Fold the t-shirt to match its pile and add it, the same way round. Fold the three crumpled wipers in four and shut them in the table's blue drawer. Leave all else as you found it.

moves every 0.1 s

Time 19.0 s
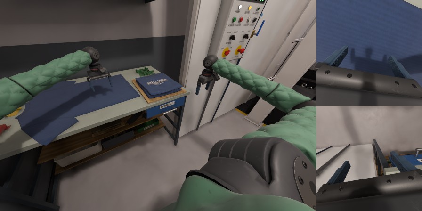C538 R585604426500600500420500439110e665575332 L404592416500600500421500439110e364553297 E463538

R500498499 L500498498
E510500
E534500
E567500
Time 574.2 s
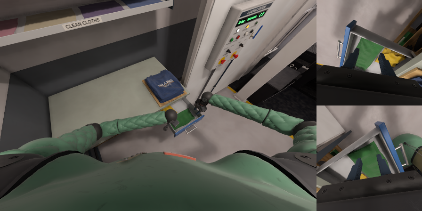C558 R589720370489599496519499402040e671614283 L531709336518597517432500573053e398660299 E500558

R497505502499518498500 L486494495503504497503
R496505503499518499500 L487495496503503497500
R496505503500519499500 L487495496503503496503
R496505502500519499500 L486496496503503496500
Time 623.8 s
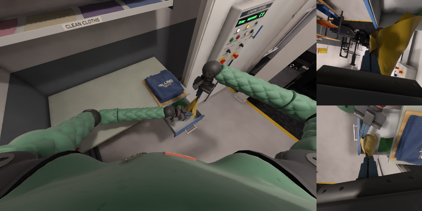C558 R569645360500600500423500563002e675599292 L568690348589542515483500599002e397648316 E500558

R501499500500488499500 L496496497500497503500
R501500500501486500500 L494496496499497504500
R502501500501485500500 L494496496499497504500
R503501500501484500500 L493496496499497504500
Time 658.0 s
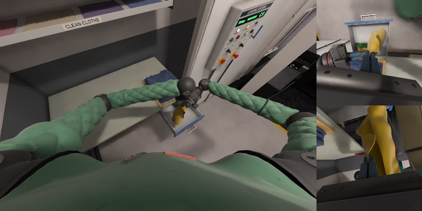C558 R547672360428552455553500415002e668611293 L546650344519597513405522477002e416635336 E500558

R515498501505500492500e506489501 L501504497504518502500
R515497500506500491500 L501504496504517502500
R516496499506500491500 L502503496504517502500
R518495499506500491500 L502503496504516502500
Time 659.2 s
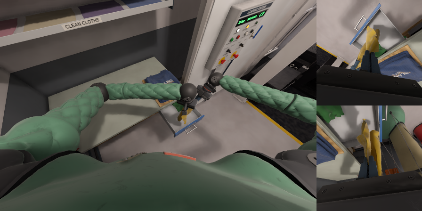C558 R568667359454584471553500415002e679593286 L549656342520597514415510552002e414621346 E500558

R514489496506500490500 L502506497504518502500
R513489495506500490500 L503505497504517502500
R513489495506500491500 L502504497504516501500
R511489496505500492500 L502503497504515500500e502489507
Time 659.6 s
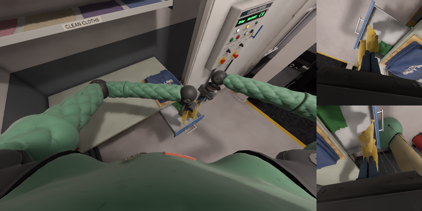C558 R574664358465591478553500415002e682588284 L551659341520597514429505570002e415618349 E500558

R509490496505500492500 L501502498504514500500
R506493497504500493500 L500501498503512500500
R504494498503500494500 L500500498502511501500
R501496499502500496500
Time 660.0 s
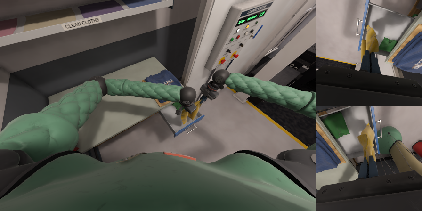C558 R577661357474595484553500415002e684585283 L551660341523596515443501582002e415614351 E500558

L500499499501502500500
L499499499
hold
hold
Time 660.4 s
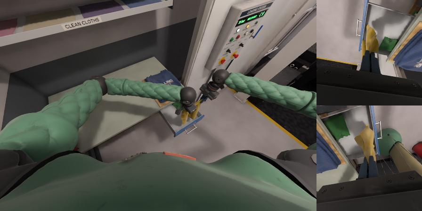C558 R578660357477596485553500415002e684585283 L552660341523596515446500584002e415613351 E500558

hold
hold
hold
hold
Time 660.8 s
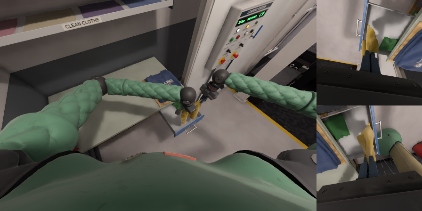C558 R578660357477596485553500415002e684585283 L552660341523596515446500584002e415613351 E500558

hold
hold
hold
hold
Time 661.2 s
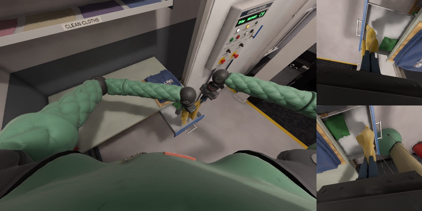C558 R578660357477596485553500415002e684585283 L552660341523596515446500584002e415613351 E500558

hold
hold
hold
hold
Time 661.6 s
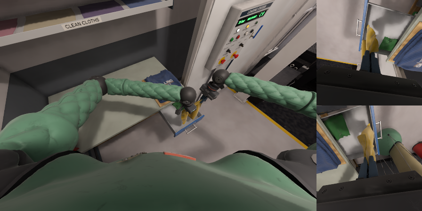C558 R578660357477596485553500415002e684585283 L552660341523596515446500584002e415613351 E500558

hold
hold
hold
hold
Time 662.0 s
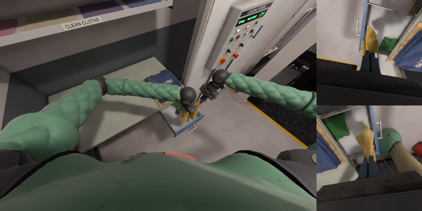C558 R578660357477596485553500415002e684585283 L552660341523596515446500584002e415613351 E500558

hold
hold
hold
hold
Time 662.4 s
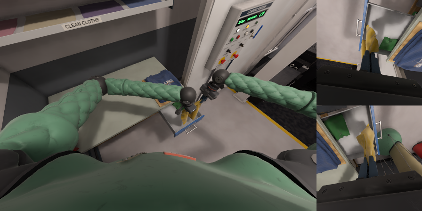C558 R578660357477596485553500415002e684585283 L552660341523596515446500584002e415613351 E500558

hold
hold
hold
hold
hold
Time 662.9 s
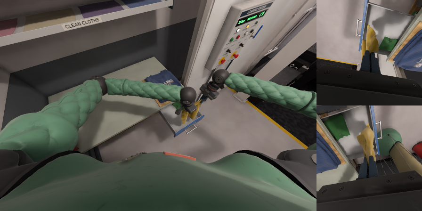C558 R578660357477596485553500415002e684585283 L552660341523596515446500584002e415613351 E500558

hold
hold
hold
hold
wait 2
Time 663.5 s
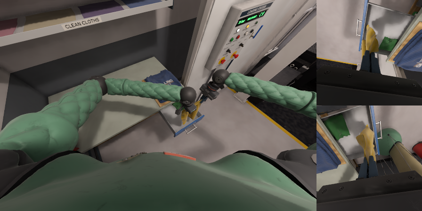C558 R578660357477596485553500415002e684585283 L552660341523596515446500584002e415613351 E500558

hold
hold
hold
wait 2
R500498499500500500509
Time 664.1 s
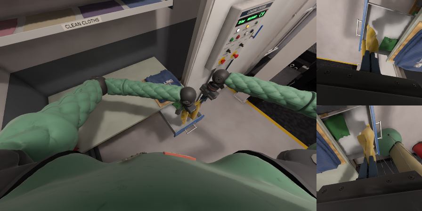C558 R578660357477596485553500415002e684585283 L552660341523596515446500584002e415613351 E500558

hold
R500499499
R500499499
R501499500
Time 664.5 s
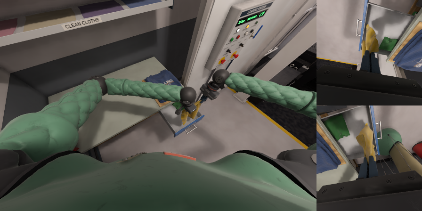C558 R578660357477596485553500415002e684585282 L552660341523596515446500584002e415613351 E500558

R502498501
R503498502501500499500
R504498502
R505499503
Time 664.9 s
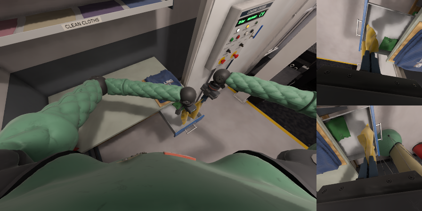C558 R580660358477596486553500415002e684584282 L552660341523596515446500584002e415613351 E500558

R506498504
R507498504500500499500e499497504
R508498504
R508498504501500499500
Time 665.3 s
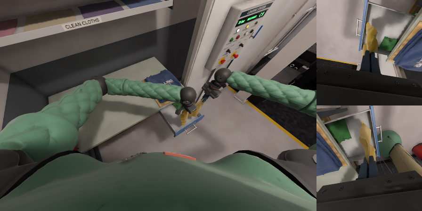C558 R583661360478596486553500415002e684583282 L552661341523596515446500584002e415613351 E500558

R507499503501500499500
R507498503
R506498503501500499500
R505498502
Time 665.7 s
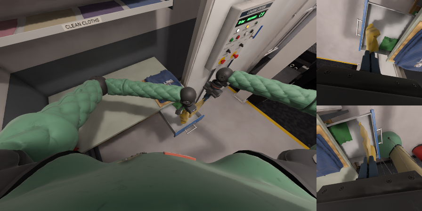C558 R585661362479597487553500415002e685583281 L552661341523596515446500584002e415613351 E500558

R503499501
R502499500500500499500
hold
hold
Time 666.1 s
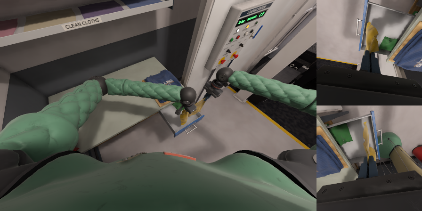C558 R586661362479597487554500416002e685582281 L552661341523596515446500584002e415613351 E500558

hold
hold
hold
hold
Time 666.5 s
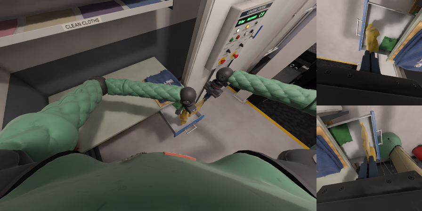C558 R586661362479597487554500416002e685582281 L552661341523596515446500584002e415613351 E500558

hold
hold
hold
hold
